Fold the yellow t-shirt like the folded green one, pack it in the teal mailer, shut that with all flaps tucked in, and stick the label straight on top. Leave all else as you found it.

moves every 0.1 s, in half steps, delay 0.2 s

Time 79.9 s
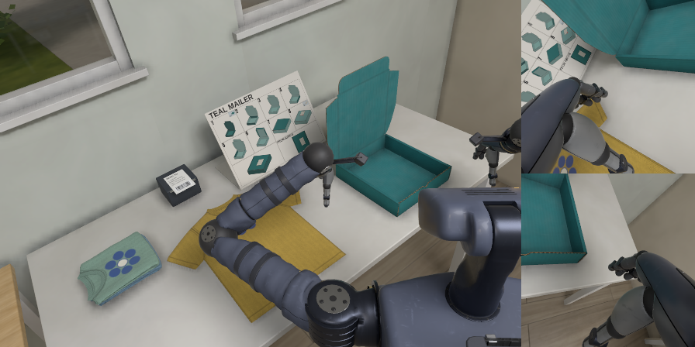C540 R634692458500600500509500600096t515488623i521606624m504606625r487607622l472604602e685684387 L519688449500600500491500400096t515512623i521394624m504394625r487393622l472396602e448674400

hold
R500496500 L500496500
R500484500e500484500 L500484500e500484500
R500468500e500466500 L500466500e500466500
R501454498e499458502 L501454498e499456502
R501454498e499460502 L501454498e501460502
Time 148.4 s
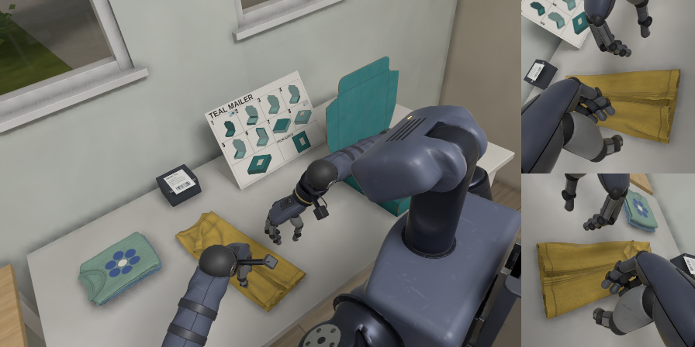C540 R489700414500600499400500495030t515525625i521569625m504569625r487570621l472572609e570671470 L463700388500600500494500400030t515476624i521431625m504431625r488430622l472428609e430674294

R510572465 L533572493
R506566479 L521568493
R503554490 L511554497
R501540496 L502538499
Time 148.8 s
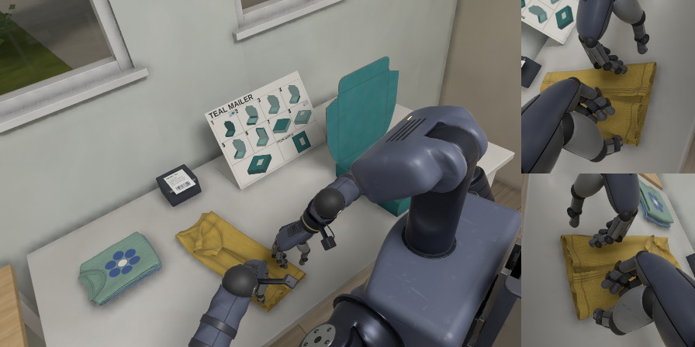C540 R491716406500600500400500496030t515525625i521569625m504569625r487570621l472572609e569682467 L471716386500600500494500400030t515476624i521431625m504431625r488430622l472428609e433682291

R500522500 L500522500
hold
hold
hold
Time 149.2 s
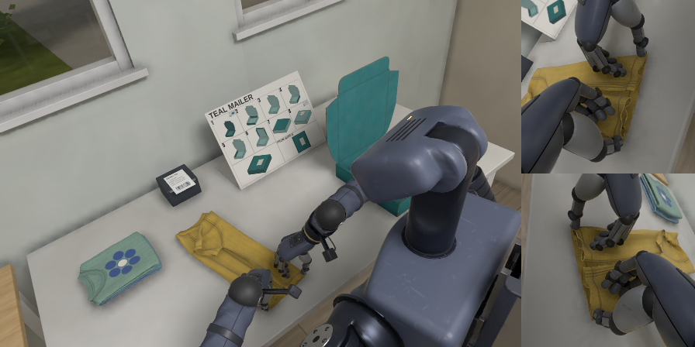C540 R492723405500600500400500496030t515525625i521569625m504569625r487570621l472572609e571687465 L471723386500600500494500400030t515476624i521431625m504431625r488430622l472428609e435685290

R500500500
R500502500 L500502500
R500504500 L500504500
R500504500 L501506498
hold
R500504500 L500504500
hold
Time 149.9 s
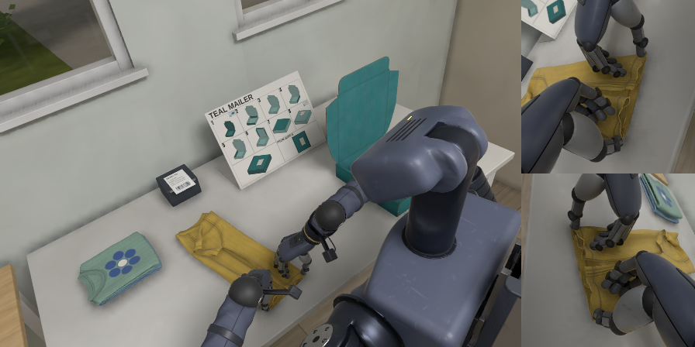C540 R491723405500600500400500496030t515525625i521569625m504569625r487570621l472572609e571687465 L471723386500600501494501400029t515476624i521431625m504431625r488430622l472428609e436686289

Lm500499500
R500504500m500501501 L500506500
hold
Rt500499500
hold
Lm500498501
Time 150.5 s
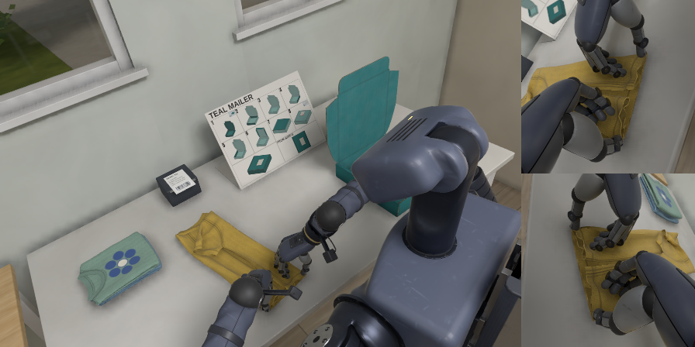C540 R491723405500600500400500496030t515524625i521569625m504569625r487570621l472572609e571687464 L471723386500600501494501400029t515476624i521431625m504431625r488430622l472428609e436686289

Rt500505500i500496500m500495500r500495500l501495500 Lt500495500i500504500m500503501r500506500l500505500
Lm500504501
Rt500506500i500495500m500495500r500495500l500495500 Lt500495500i500505500m500504500r500506500l500505500
R502506501t500505500i500495500m500495500r500495500l500495500 L499504498t500495500i500505500m500505500r500506500l500505500
Rt500505500i500495500m500495500r500495500l500495500 Li500505500m500505500r500506500l500505500
Rt500505500i500495500m500495500r500495500l500495500 Lt500495500i500506500r500506499l501505500
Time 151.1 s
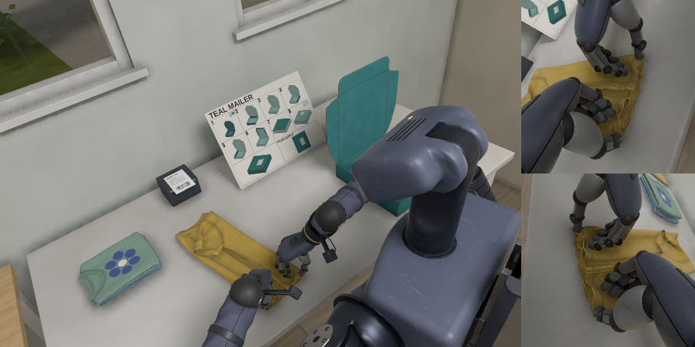C540 R491723405499600500400499496020t515530625i521565625m504564625r487564621l472566609e571687464 L471723386500600501494501400020t515471624i521435625m504436625r488436622l472434609e436686289

Rt500505500i500494500m500495500r500495500l500495500 Lt500495500i500506500m500505500r500506499l501505500
Rt500505500i500494500m500495500r500495500l500495500 L500506500t500495500i500507500m500505500r500506500l500505500
Rt500506500i500493500m500495500r500495500l500495500 Lt500494500i500508499m500505500r500505500l500505500
R502506501t500506500i500492499m500495500r500495500l500495500 L499506498t500494500i500509499m500505500r500505500l500505500
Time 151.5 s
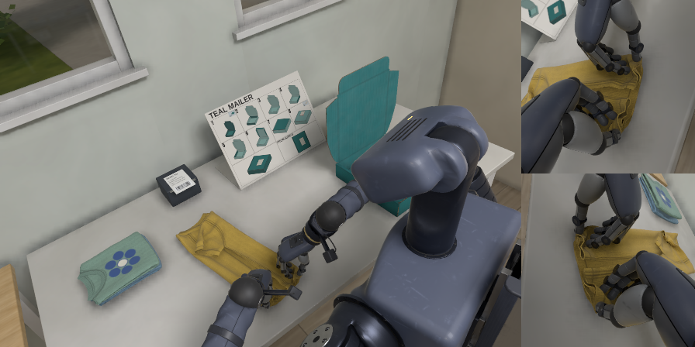C540 R491723405499600500400499496010t515535625i521561626m504558625r487558621l472560609e571687464 L471723386500600501493501400010t515466625i521439626m504441625r488444621l473441609e436686289

Rt500506500i500496499m500494500r500495500l500494500 Lt500493500i500509499m500505500r500506500l500505500
Rt500508499m500494499r500495500l500494500 Lt500492499i499505499m500505500r500505500l500505500
R502506501m500493499r500495500l500495500 Lt500492499i499502499m500506500l500505500
Rt500508497i499493498m500497498r500496500 Li499502499m500502499
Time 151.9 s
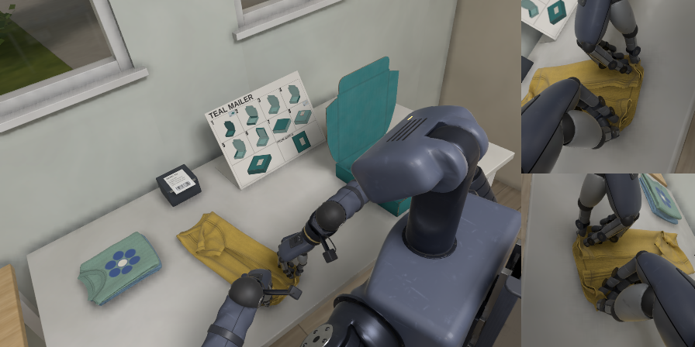C540 R491723405499600500400499496002t515539626i522557627m504554626r487552622l472554609e571687464 L471723386500600501494501400002t515462626i522445627m504445626r488450622l472446609e436686289

Rt502525489i498483494m501492496 Lt502482493i499512496m501505497
R501506502t505539479i498475490m501488494 L499506498t504466484i498520491m501510494
Rt506545473i498472487m501486492 Lt507454472i497526486m501514492
Lt507458474i497522488
